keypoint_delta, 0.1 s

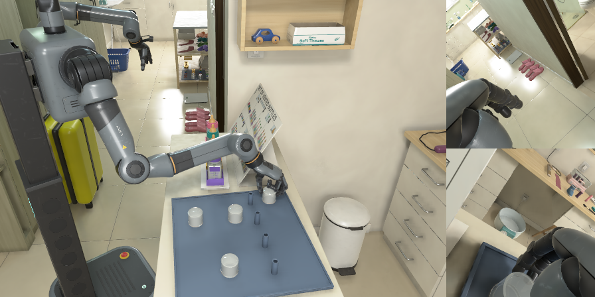R 167 738 962, 1 100 0, 100 -1 -9, 40, tips 16 17 123, 26 73 125, 6 74 124, -13 42 57. L -393 509 1706, 0 100 0, -6 0 -100, 96, tips 17 13 122, 29 -106 123, 6 -107 125, -18 -107 121. Camera 1627, 0 51 86, 100 0 0

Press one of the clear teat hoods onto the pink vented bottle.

R500486500515500498486500502t504535490i498482496m500483495r500500500 L500500500
